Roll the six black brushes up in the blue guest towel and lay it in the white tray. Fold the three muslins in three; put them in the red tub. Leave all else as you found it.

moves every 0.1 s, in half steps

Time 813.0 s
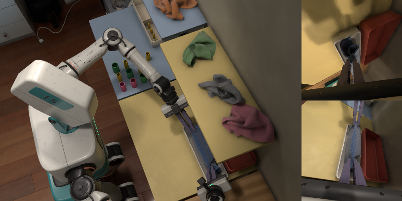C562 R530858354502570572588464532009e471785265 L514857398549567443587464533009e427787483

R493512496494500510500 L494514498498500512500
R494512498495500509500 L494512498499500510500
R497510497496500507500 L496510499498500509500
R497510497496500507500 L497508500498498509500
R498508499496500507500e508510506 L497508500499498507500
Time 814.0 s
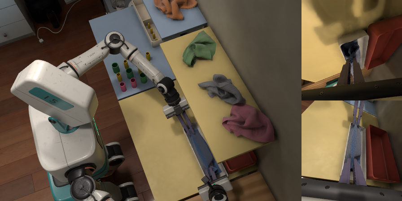C562 R529862353495573568591475533009e473787268 L512862397541571442591476534009e429791481

hold
R500500497499500502500
L500500500
R500504500497500503500 L502502501499498504500
R500506500496500505500 L502506501
R500506500495500506500 L500506500499500507500
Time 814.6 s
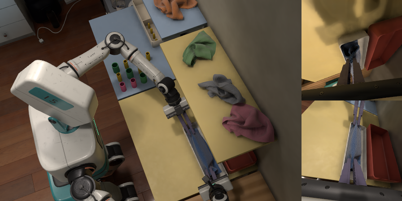C562 R529863353494574567591477534009e474787269 L512862397540571442591477535009e429791480

R502506501495500506500 L500508500499500507500
R504508501495500506500 L502508501498500509500
R503510500494500508500 L503508503499500510500
R503508503492500509500 L505508504499500510500
R505506504492500509500 L506506502498498512500
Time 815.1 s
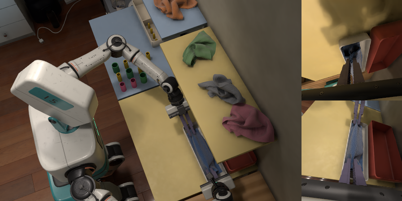C562 R530865353489577563592485535009e477787274 L513864398534574442592485535009e431794478

R507504504491502511500 L507504504497498513500
R509504502490502512500 L509504502498500514500
R512502505490500512500 L512504505498500514500
R513502506490500512500 L513502506497500513500
R513502506490500512500 L513502506497500513500
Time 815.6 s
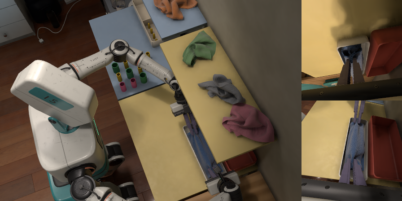C562 R533866355481580556594498535009e483787283 L516865399525576440593497536009e434797473

R512502505491500511500 L515502504497500513500
R512504505491500511500 L515502504497500513500
R512504505491500511500 L512502505497500513500
R512504505491500511500 L512504505498500512500
R512504505492500509500 L510504503498500512500
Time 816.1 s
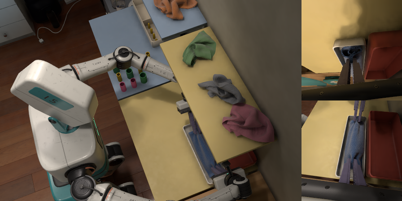C562 R536866356473583550593510535009e487789295 L519866400516576437593510535009e439799465

R509504505492500509500 L510504503498500512500
R507504504494500508500e509524542 L507504504499500510500
R509502502495498506500 L507504504499500507500
R506504500495500506500 L507504504499500507500
R504504501495500506500 L506504502
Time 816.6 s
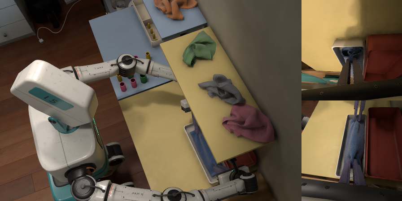C562 R538867357467583545592517534008e490794307 L522867401509576436592518535009e443801455

L504502501499500504500
R502502501497500503500
R502502501 L500502500500500503500
hold
L500500500
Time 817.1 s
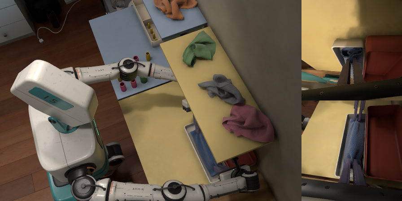C562 R539868357466583544592520534008e490796313 L522867401507576436592520535009e444801451

hold
hold
R500500500499500502510 L500500500500500500510
R500500500499500502505 L500500500500500500505
R498500499
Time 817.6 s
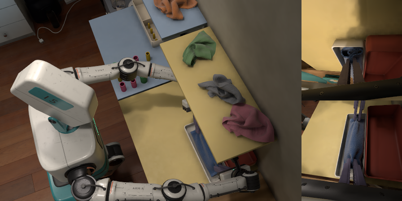C562 R539868357465583544592520534008e490796314 L522867401508576436592520535014e444801452

hold
hold
hold
R500500500500500500504 L500500500500500500504
hold
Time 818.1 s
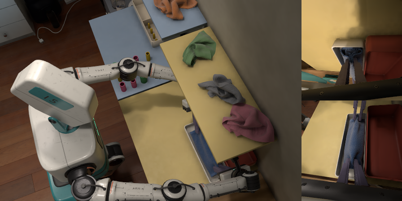C562 R539868357465583543592521534014e490796314 L522867401507576436592520535014e444801451

R500500500
hold
R500500500500500500505 L500500500500500500505
hold
R500500500500500500505 L500500500500500500505
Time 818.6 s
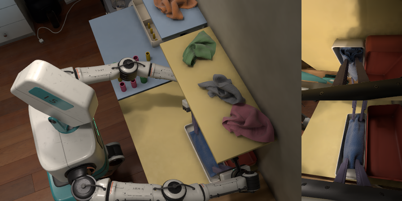C562 R539868357465583543592521534023e490796313 L522867401507576436592520535023e444801451

hold
hold
hold
hold
hold
